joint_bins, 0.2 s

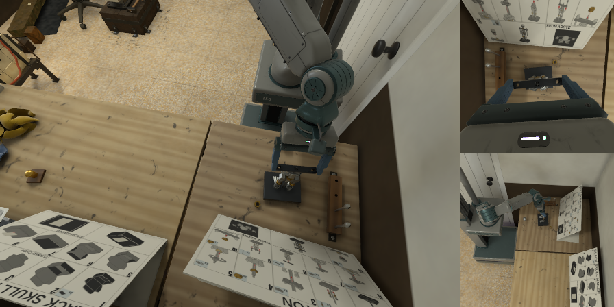R joints 63 38 90 117 123 -54 46, 540 34 1023, 36 4 -93, 10 -99 0, 101. Torso joints 477. Base. Camera 760 -78 1526, -40 -11 -91, -21 98 -2

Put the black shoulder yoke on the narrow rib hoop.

127 128 125 130 126 130 130 211 128 128 128 128
